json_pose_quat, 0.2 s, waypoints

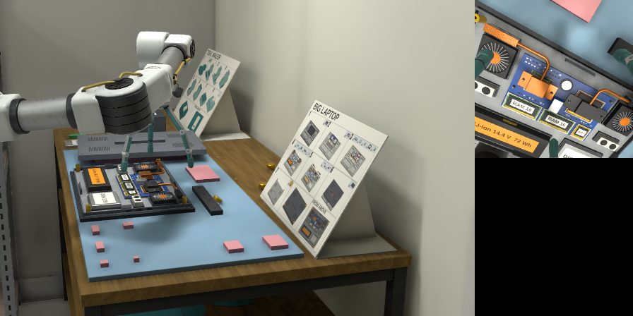R 563 -64 80, 0 0 -100, -5 -100 0, 175, tips 0 -96 200, 83 48 200, -84 48 200. Base. Camera 246 -1729 553, 30 92 -27, 95 -31 1
{"arm": {"position": [0.563, -0.064, 0.080], "rotation": [0.001, -1.000, 0.028, 0.001], "gripper": 0.175, "thumb": [0.000, -0.096, 0.200], "index": [0.083, 0.048, 0.200], "middle": [-0.084, 0.048, 0.200]}, "base": [0.000, 0.000, 0.000]}

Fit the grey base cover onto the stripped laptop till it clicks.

{"arm": {"position": [0.563, -0.063, 0.080], "rotation": [0.003, -1.000, 0.026, -0.001], "thumb": [0.000, -0.097, 0.200], "index": [0.082, 0.047, 0.200], "middle": [-0.083, 0.048, 0.199]}, "base": [0.016, 0.053, -0.006]}
